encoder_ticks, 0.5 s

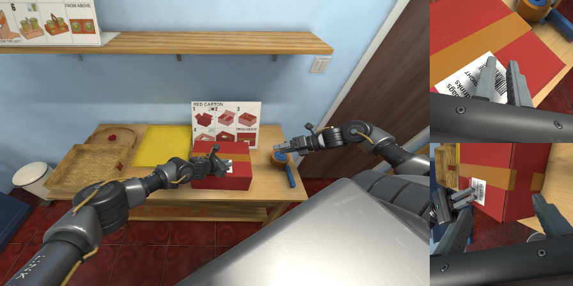R joints -31 63 28 96 -56 21 -83, 402 -520 253, 57 57 -59, -2 -71 -70, 77. L joints 60 -15 -103 55 -15 -5 -112, 490 -307 180, 16 -80 -57, -98 -20 0, 15. Torso joints 928. Base. Head -28 48. Camera 121 -39 823, 59 -31 -74, -47 -88 0
1700,2765,2362,3143,1416,2282,1103,77,2731,1873,876,2677,1879,1989,773,15,928,0,0,2048,1731,2593

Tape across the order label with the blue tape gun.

1610,2761,2469,3111,1422,2321,984,80,2804,2045,910,2875,1842,1972,806,48,928,0,0,2048,1731,2593
